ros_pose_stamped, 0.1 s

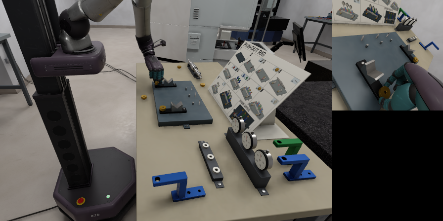R 401 -16 913, 1 0 -100, 35 -94 1, 13, tips 15 26 125, 17 63 126, 6 45 75, -9 41 67, -20 39 60. Base. Camera 236 -910 1331, 20 81 -55, 98 -21 4
pose: {position: {x: 0.4009, y: -0.0160, z: 0.9129}, orientation: {x: 0.984, y: 0.176, z: 0.004, w: 0.003}}
gripper: {position: 0.0126}
thumb: {thumb_x: 0.0152, thumb_y: 0.0265, thumb_z: 0.1247}
index: {index_x: 0.0166, index_y: 0.0635, index_z: 0.1256}
middle: {middle_x: 0.0064, middle_y: 0.0447, middle_z: 0.0753}
ring: {ring_x: -0.0094, ring_y: 0.0407, ring_z: 0.0670}
little: {little_x: -0.0204, little_y: 0.0392, little_z: 0.0605}
base: {forward: 0.0000, left: 0.0000, turn_left: 0.000}

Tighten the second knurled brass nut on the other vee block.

pose: {position: {x: 0.4014, y: -0.0158, z: 0.9129}, orientation: {x: 0.984, y: 0.176, z: 0.005, w: 0.003}}
gripper: {position: 0.0181}
thumb: {thumb_x: 0.0162, thumb_y: 0.0225, thumb_z: 0.1247}
index: {index_x: 0.0146, index_y: 0.0685, index_z: 0.1256}
middle: {middle_x: 0.0064, middle_y: 0.0447, middle_z: 0.0752}
little: {little_x: -0.0202, little_y: 0.0392, little_z: 0.0607}
base: {forward: 0.0000, left: 0.0001, turn_left: 0.000}
